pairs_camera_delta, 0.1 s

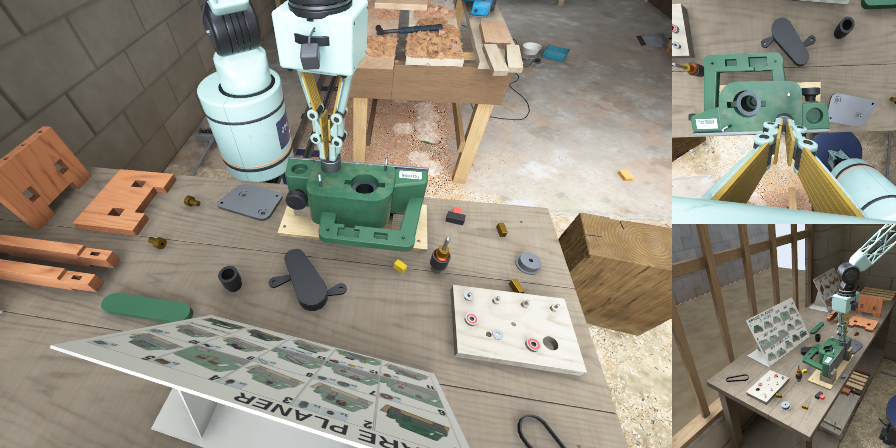R -13 -153 630, 4 64 77, -94 -23 24, 7. Camera 582, -4 -64 -77

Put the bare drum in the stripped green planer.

position x=+1 y=+12 z=+14 rotation rx=-0.1 ry=+0.0 rz=+0.0 grip=-7
